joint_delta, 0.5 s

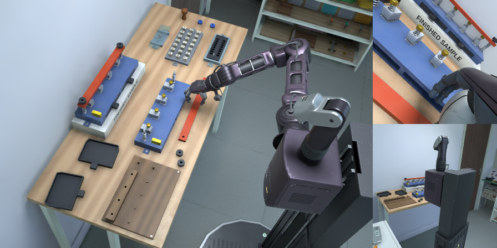R joints 68 100 -93 119 52 -37 49, 378 -417 51, 1 1 -100, 99 -16 1, 40, tips 12 13 105, 20 65 105, 5 66 105, -9 34 55, -18 33 50. Torso joints 702. Base. Camera 381 614 1284, 1 -59 -80, -99 -13 8

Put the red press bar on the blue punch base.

R494502489492486509516501t500500500i500500500m500500500r500500500l500500500
